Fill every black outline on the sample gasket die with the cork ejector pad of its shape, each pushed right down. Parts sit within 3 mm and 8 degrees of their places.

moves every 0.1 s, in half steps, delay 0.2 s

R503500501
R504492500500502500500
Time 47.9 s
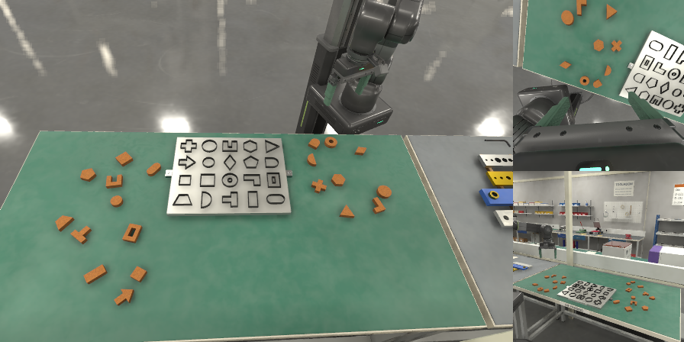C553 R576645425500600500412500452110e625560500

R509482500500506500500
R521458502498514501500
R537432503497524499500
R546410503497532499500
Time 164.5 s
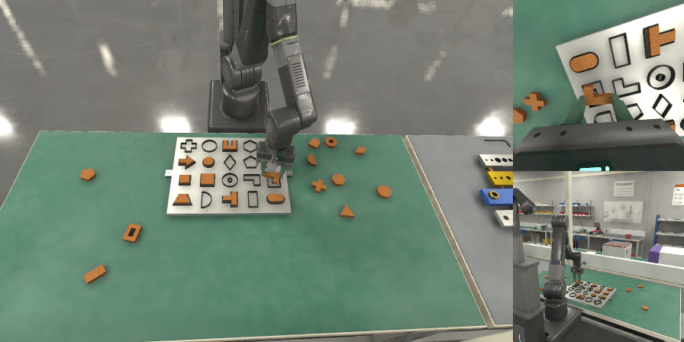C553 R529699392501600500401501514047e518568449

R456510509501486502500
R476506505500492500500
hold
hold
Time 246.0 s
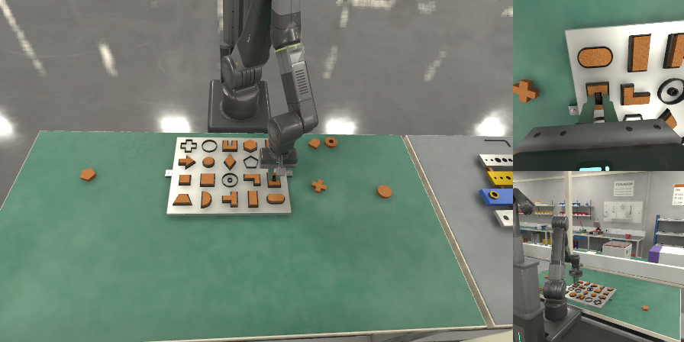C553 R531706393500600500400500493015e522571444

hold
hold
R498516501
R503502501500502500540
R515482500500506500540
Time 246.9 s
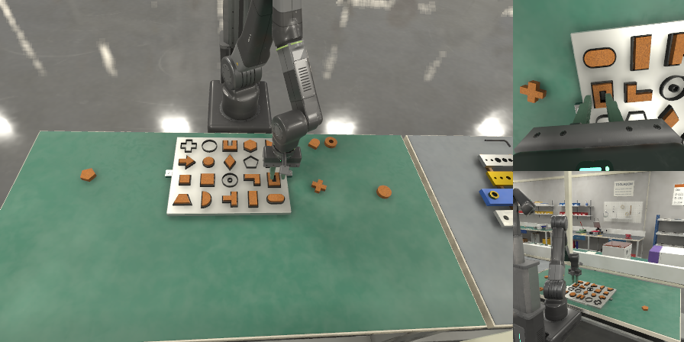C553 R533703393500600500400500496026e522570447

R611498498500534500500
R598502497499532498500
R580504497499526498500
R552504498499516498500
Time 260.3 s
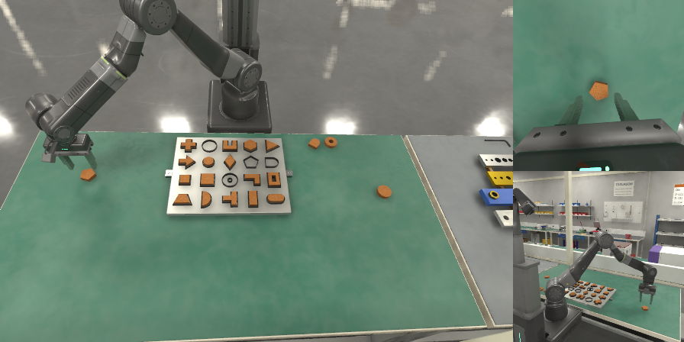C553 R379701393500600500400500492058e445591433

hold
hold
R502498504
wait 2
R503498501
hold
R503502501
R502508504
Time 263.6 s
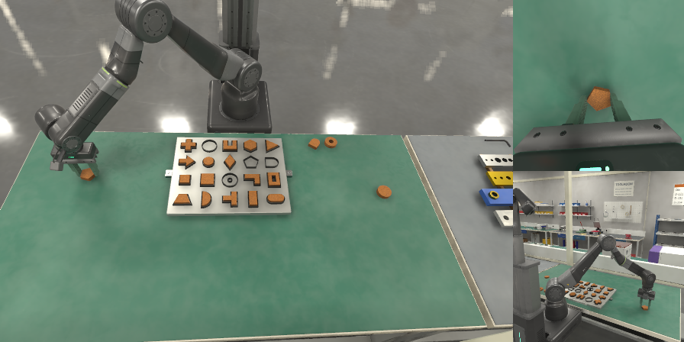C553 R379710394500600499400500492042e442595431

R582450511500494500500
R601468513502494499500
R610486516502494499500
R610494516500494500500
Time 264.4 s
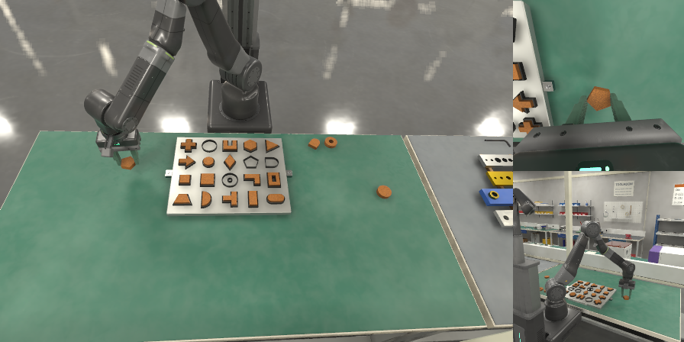C553 R416699399499600500401499484042e466576440

R612498515500492500500
R612498515500492500500
R610498516499494498500
R610498516501494497500
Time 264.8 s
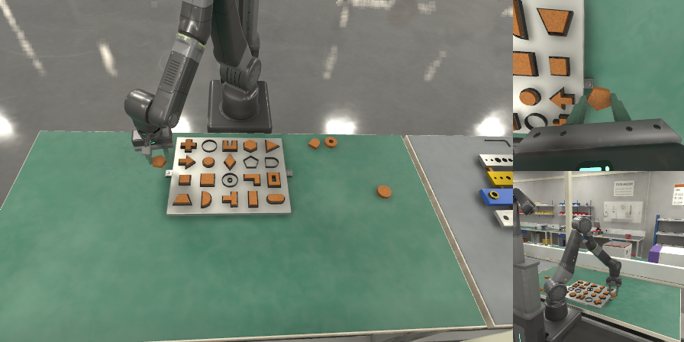C553 R440699401499600500402499479042e479570445

R610498516502494499500
R610500516500492500500
R610500516499492498500
R611498513499494498500
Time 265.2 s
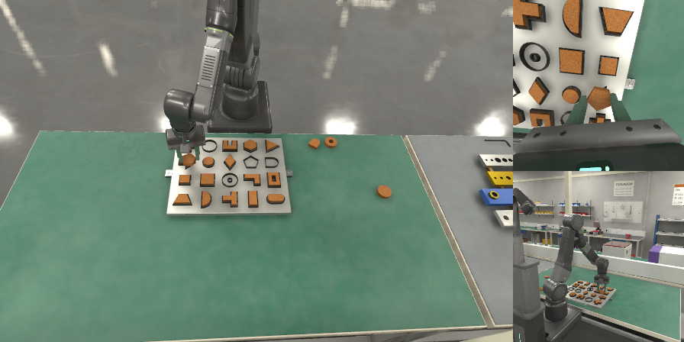C553 R461699404499600500403499475042e491566451

R611498513499494498500
R610500514499492498500
R608502515501492497500
R604502512501494497500
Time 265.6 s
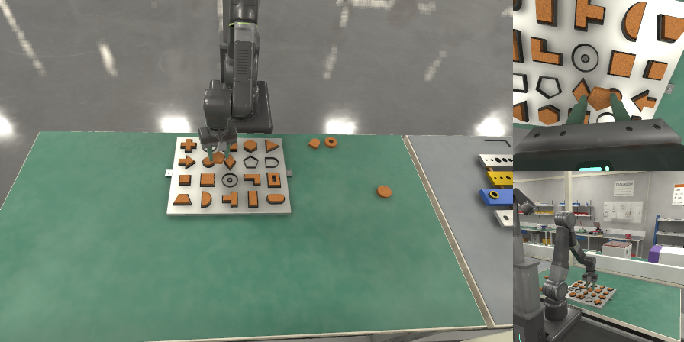C553 R487699408499600500405499470042e500564457

R591508511501496497500
R572512509499496498500
R546510505
R525506502500498500500
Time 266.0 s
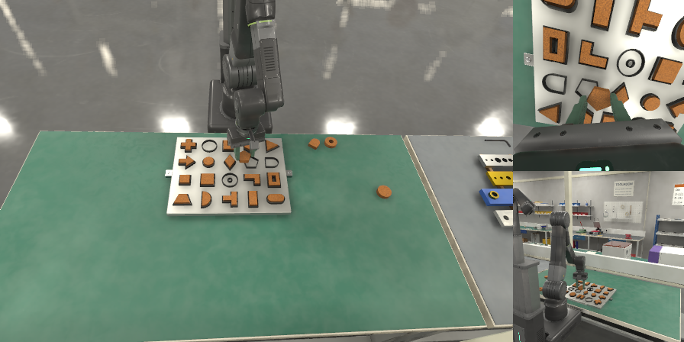C553 R508701411500600500406500465042e508564460

R509502500
hold
hold
R500500500
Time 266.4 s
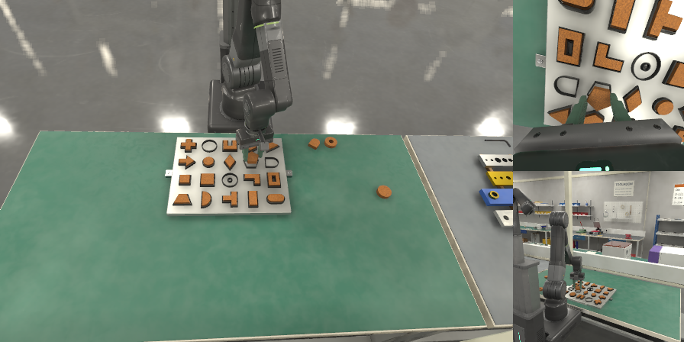C553 R513702411500600500407500464042e511564459

hold
hold
R497500499
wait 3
R498502501
R498506501
R498512501
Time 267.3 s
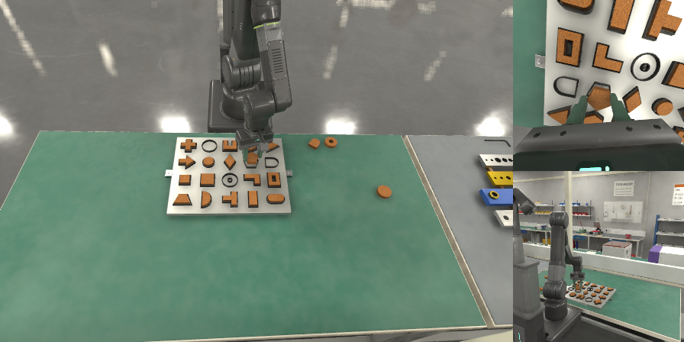C553 R513702411500600500407500464042e511564458

R499514503
R499514503
R498514501
R500510500
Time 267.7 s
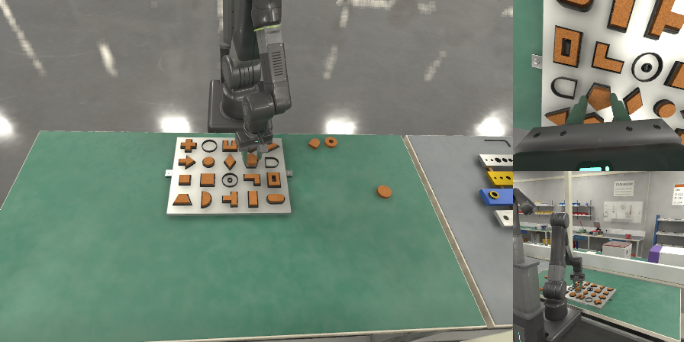C553 R512704411500600500407500464042e512565456

R500504500500500500510
R500502500500500500508
hold
hold
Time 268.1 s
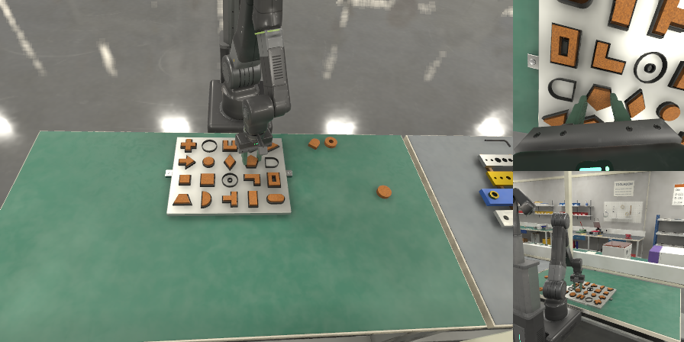C553 R512707411500600500407500464042e513566454

R499496503
R499486503
R498478501
R497480499
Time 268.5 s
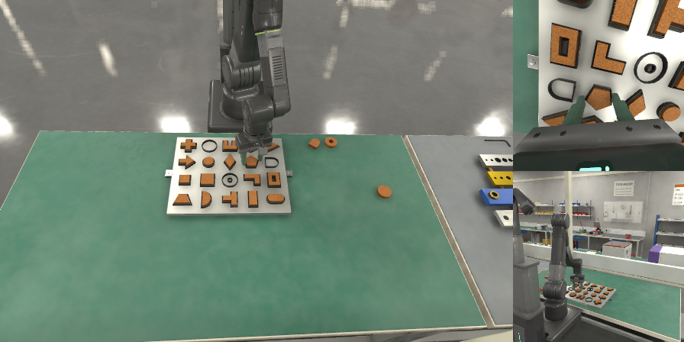C553 R512707411500600500407500464050e513566454

R497488499
R497494499
hold
hold
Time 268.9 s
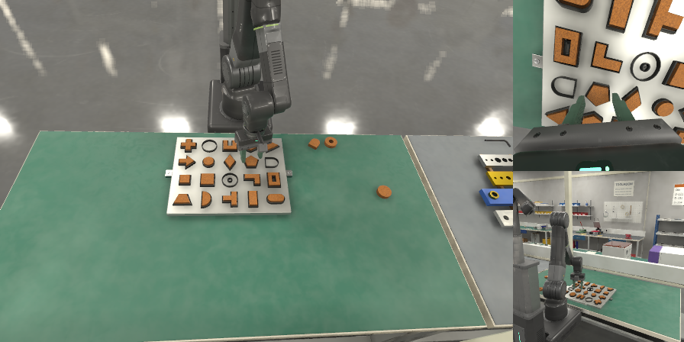C553 R512703411500600500407500464050e511564457

R500500500500500500468
hold
hold
hold
hold
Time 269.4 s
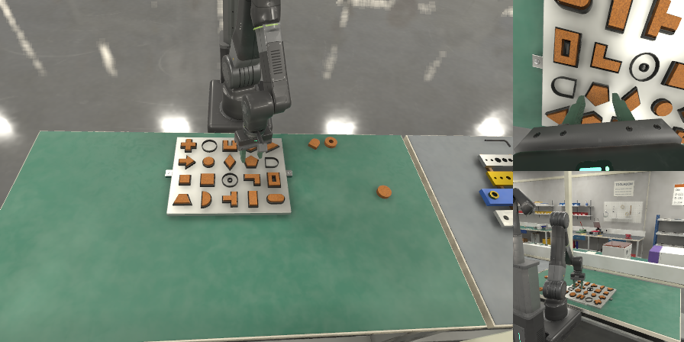C553 R512703411500600500407500464044e511564458

hold
R501502502
R501508502
R498514501
R498516501
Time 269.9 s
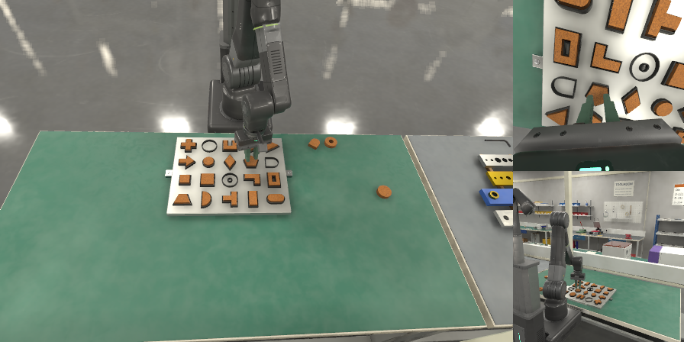C553 R512703411500600500407500464018e511564457

R498512501
R501510502
R500512500
R500518500
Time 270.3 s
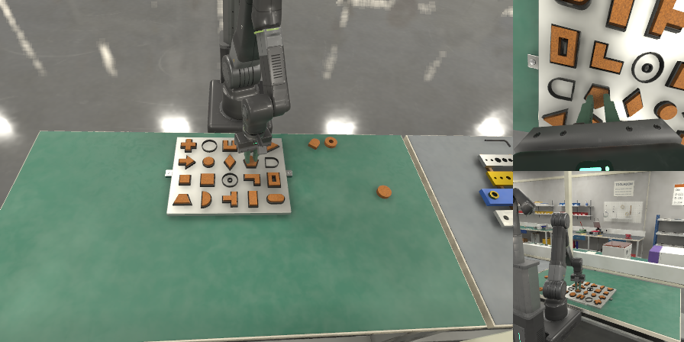C553 R512706411500600500407500464018e512565454

R500524500
R500526500
hold
hold
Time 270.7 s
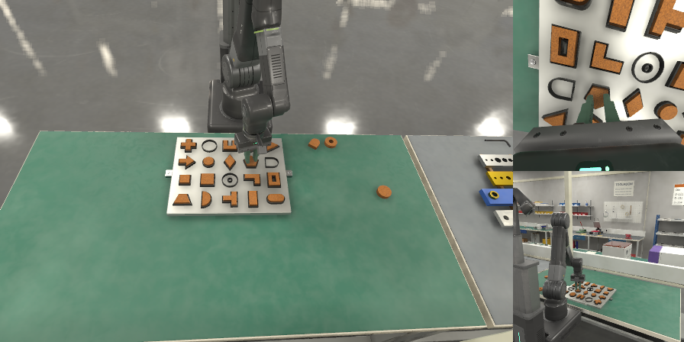C553 R512706411500600500407500464018e512565454

R500516500
R501504502500500500537
R511486506500498500500
R526470513500494500500
R549468526500486500500
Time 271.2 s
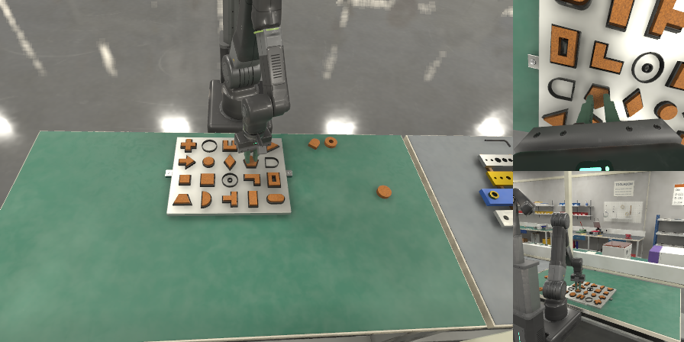C553 R512706411500600500407500464018e512566455

R574480537500478500500
R588492543500474500500
R595498545500472500500
R598498546501472497500
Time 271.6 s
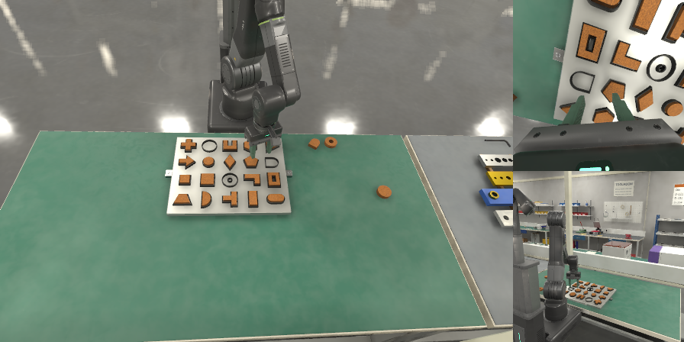C553 R522700416500600500411500455055e513563464

R598500546501472497500
R596500546501472497500
R596500546502472499500
R595500545502472499500
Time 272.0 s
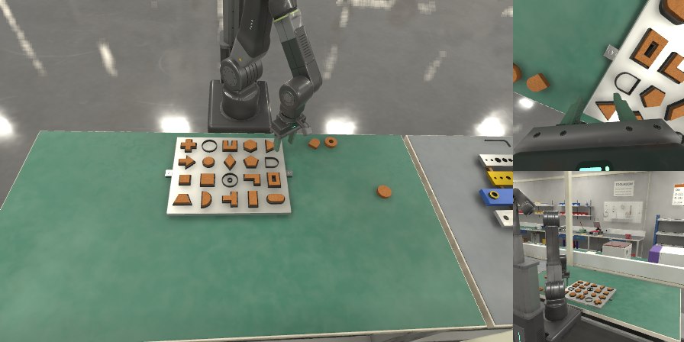C553 R542700425500600500421499438055e519563468

R592500542499474498500
R578504537499478498500
R562506529502482499500
R540504519502488499500
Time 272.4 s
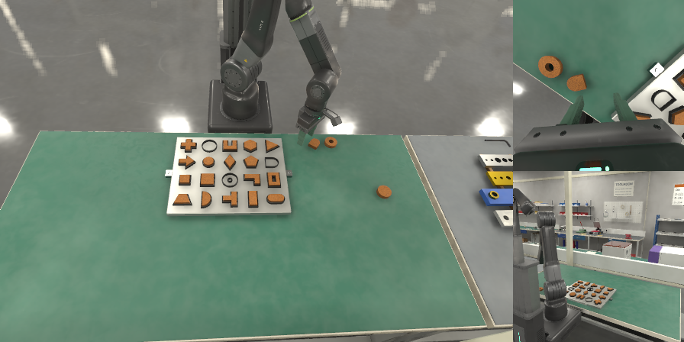C553 R563700435499600500435499424055e527565472

R520502511501494497500
hold
R500500500
hold
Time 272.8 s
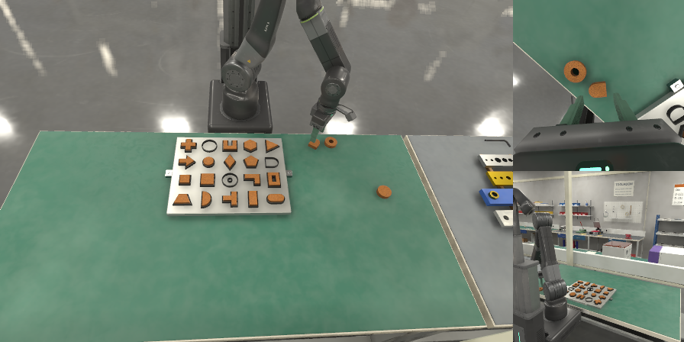C553 R572701439500600500443500418055e532566473

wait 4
R497498499
hold
hold
R498500501
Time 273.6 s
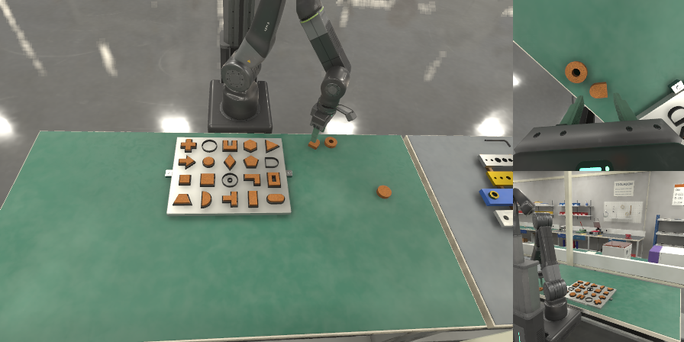C553 R572701439500600500443500418055e532566473

hold
R498506501500498500500
R498514501
R498526501500498500500
R498536501500498500500
R498536501500498500500
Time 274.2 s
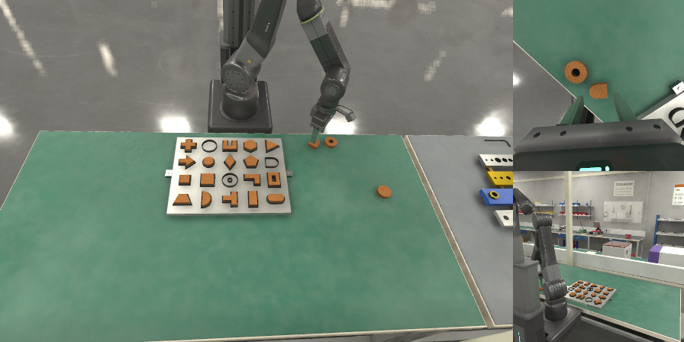C553 R572703439500600500444500417055e534566472

R497532499
R497522499
R498512501
R498504501
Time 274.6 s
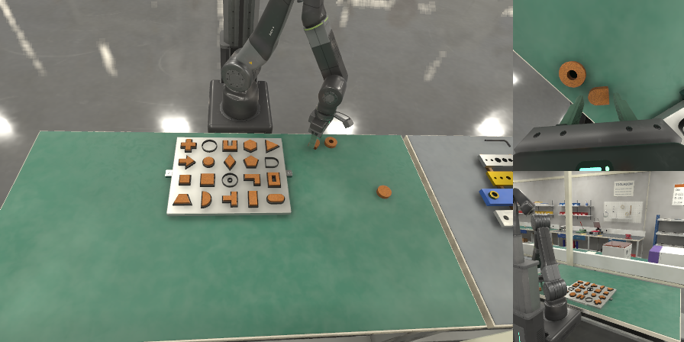C553 R572710440500600500445500417055e541570469

hold
hold
R498500501500500500460
R498500501500500500460
R497498499500500500460
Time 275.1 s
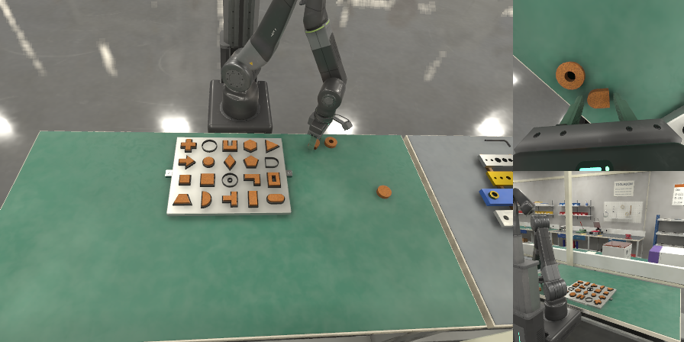C553 R572712440500600500445500417055e543570469

R497498499
R498500501500500500460
R498500501500500500490
R498500501500500500490
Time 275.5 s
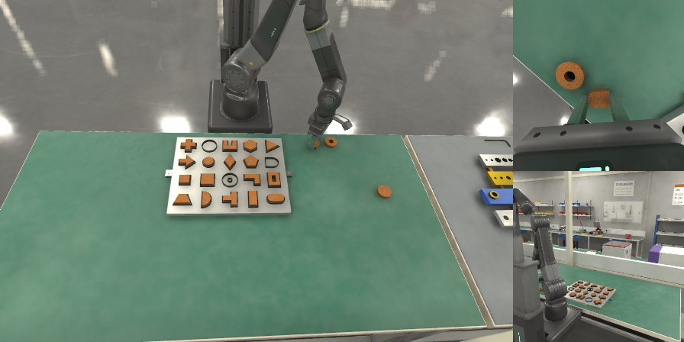C553 R572712439500600500445500417038e543570469

R498500501500500500490
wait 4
R497486499
R494472496500502500500
R482454489500510500500
R469444479500520500500
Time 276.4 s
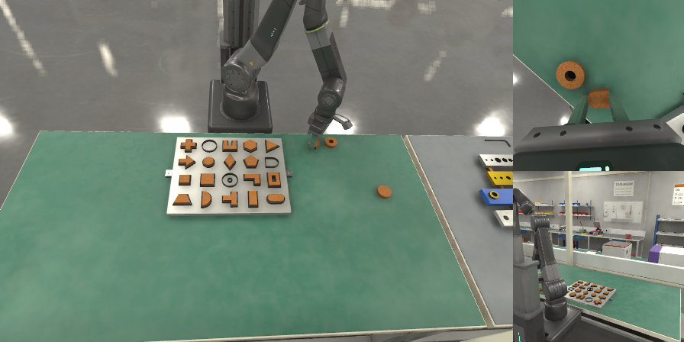C553 R572711440500600500445500417038e542570469

R454454471500528500500
R444472464500536500500
R438488460500540500500
R437496458498540501500
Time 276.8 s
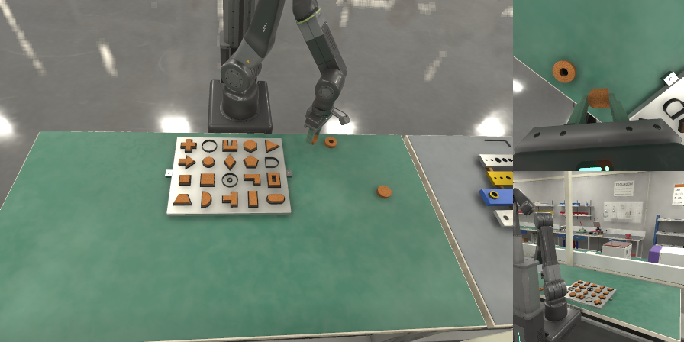C553 R566701436500600500434500425038e530565471

R437500458498538501500
R438500460500538500500
R438500460500540500500
R437498458498540501500
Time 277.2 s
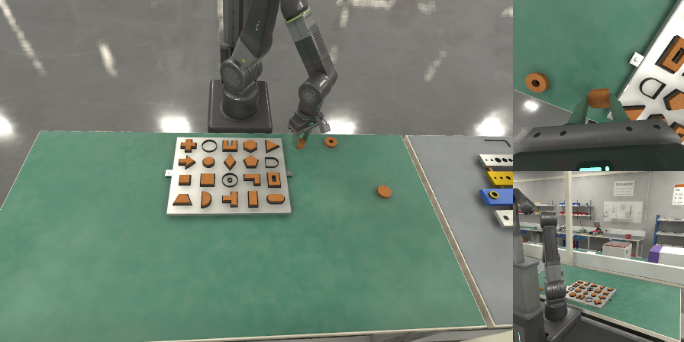C553 R553699427500600500415500447038e523564469

R439500458498538501500
R441502461499536503500
R449508466501532502500
R459512473500526500500
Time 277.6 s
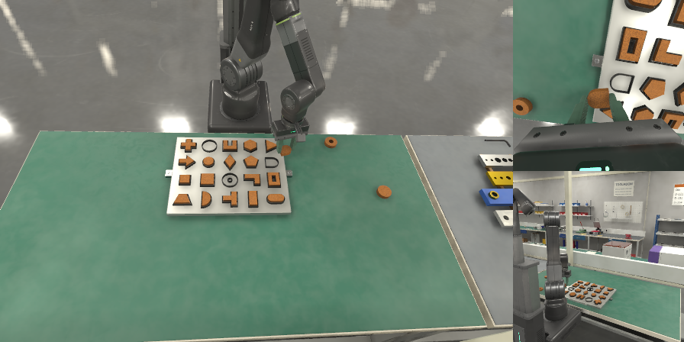C553 R540699418501600500403501474038e519564465

R473510484498518501500
R486506493498510501500
R495502498
hold
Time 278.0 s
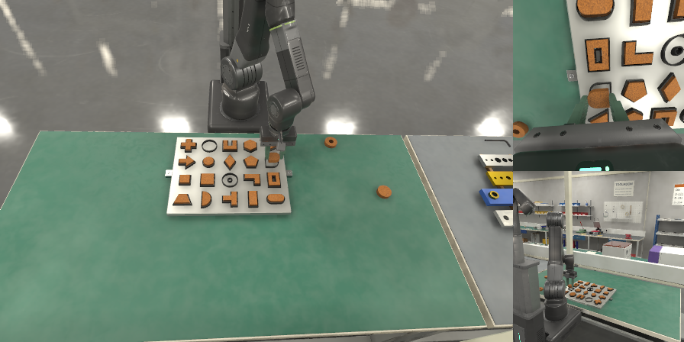C553 R531702412500600500400500493038e518565460

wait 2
R498500501
hold
R498502501
R501506502
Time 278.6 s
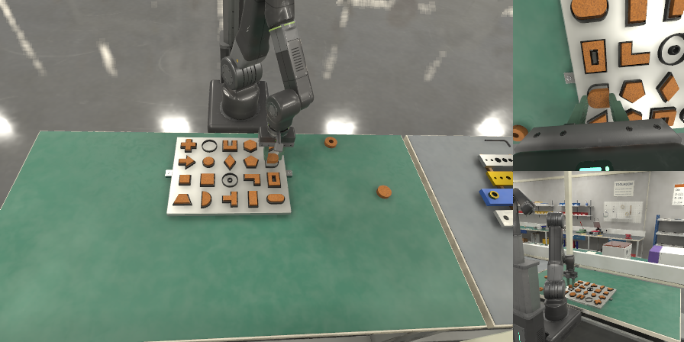C553 R530702412500600500400500495038e518565459

R499510503
R498514501
R498516501
R500514500
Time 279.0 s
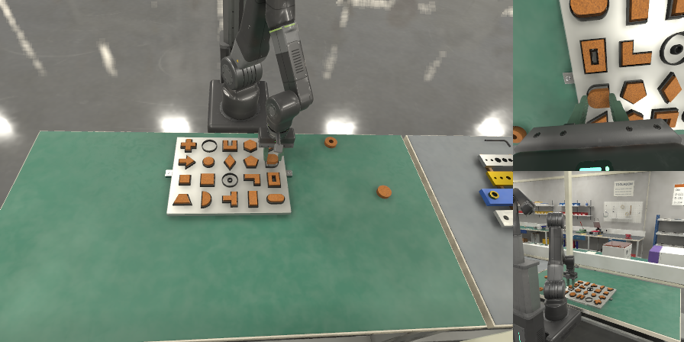C553 R530703412500600500400500495038e518565458

R500510500
R498508501500500500510
R498508501500500500508
hold
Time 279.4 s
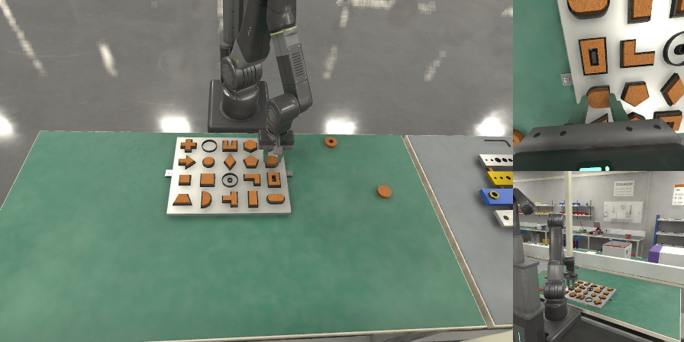C553 R530706412500600500400500495038e520566456

hold
hold
hold
R501496502
R501486502
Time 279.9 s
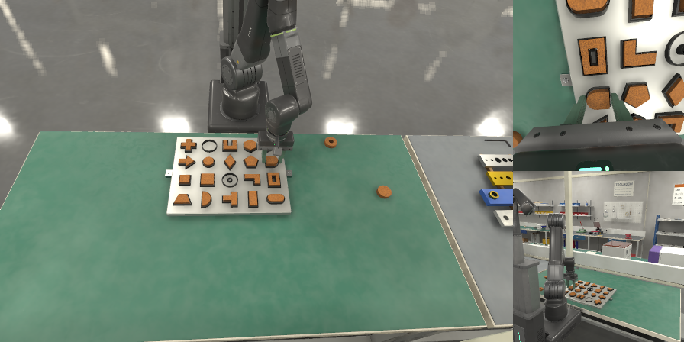C553 R530707412500600500400500495046e521567455

R498478501
R497480499
R497486499
hold
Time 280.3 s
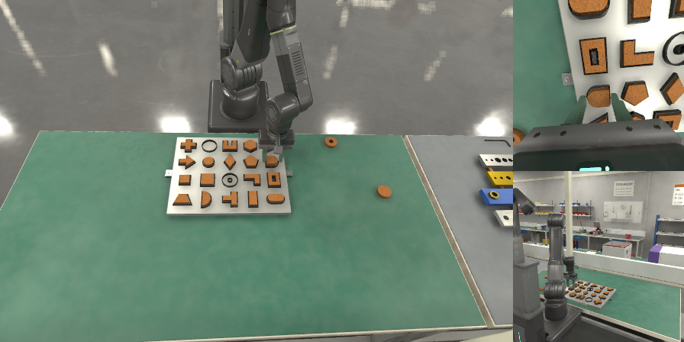C553 R530705412500600500400500495046e519566457

hold
R500500500500500500470
hold
hold
hold
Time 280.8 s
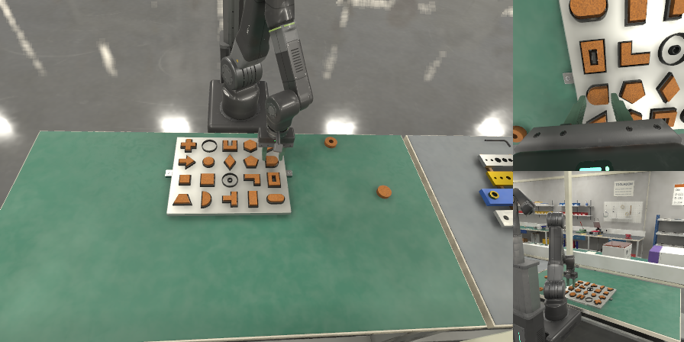C553 R530703411500600500400500495046e518565459

hold
hold
R498502501
R498508501
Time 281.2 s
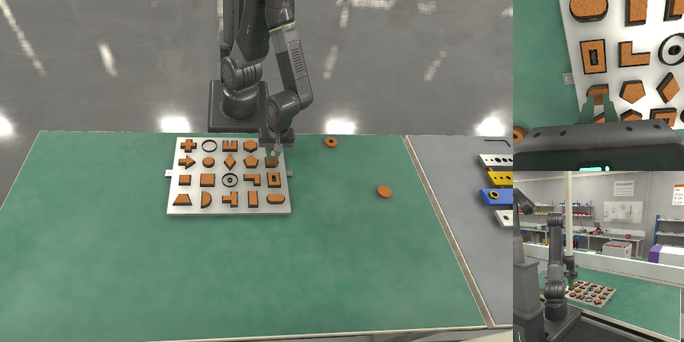C553 R530703411500600500400500495016e518565459

R499516503
R501516502
R500514500
R500520500
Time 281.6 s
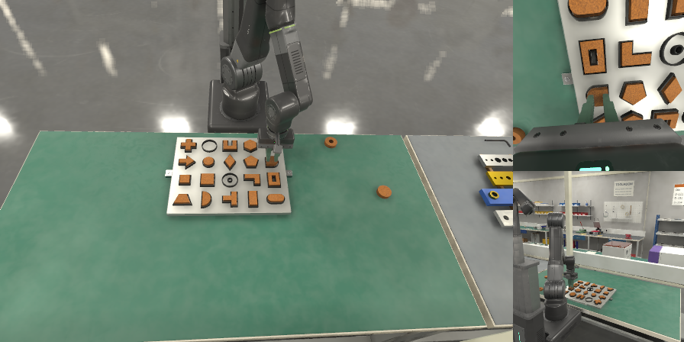C553 R530704411500600500400500495016e519566457

R498522501
R498526501
R498530501
R498526501503500501500
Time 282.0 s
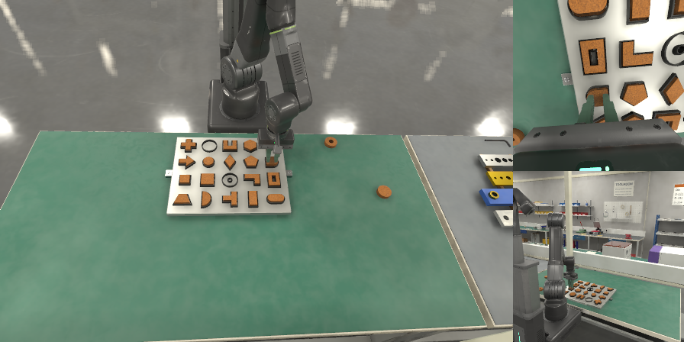C553 R530705412500600499400500495016e520566456

hold
hold
R498516501
R501506502500500500540
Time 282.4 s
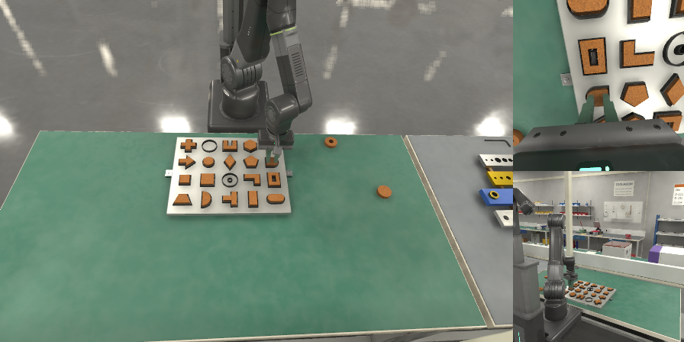C553 R530706412500600500400500495016e520566455

R509486505500500500540
R522470514500500500540
R547468527500500500540
R570480538500500500521
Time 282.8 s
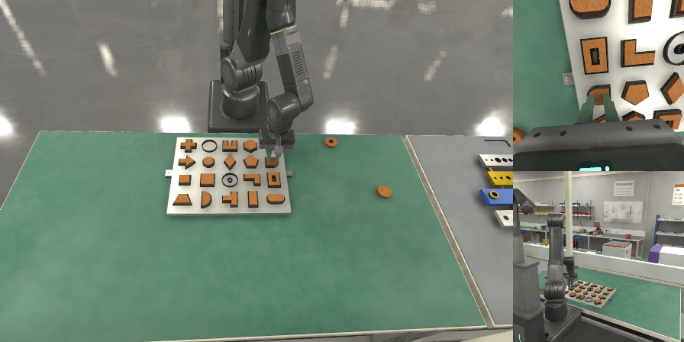C553 R531704412500600500400500495029e519566457

R586492544
R590498549
R593500550
R593500550
